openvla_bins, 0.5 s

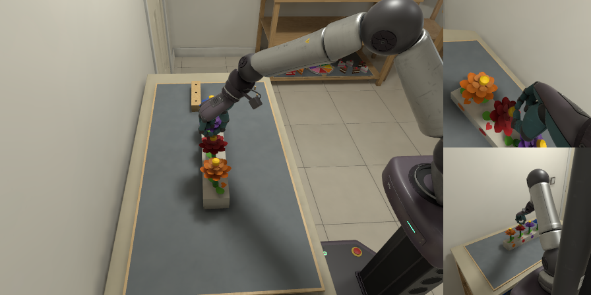R -27 -38 925, -3 69 72, -95 21 -24, 0, tips 16 39 109, 19 54 110, 6 44 68, -10 40 61, -21 40 55. Base. Camera 819, 2 -70 -72

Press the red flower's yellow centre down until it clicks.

130 110 108 128 128 128 141 128 114 129 127 137 129 128 127 130 128 128 130 128 128 129 128 128 128
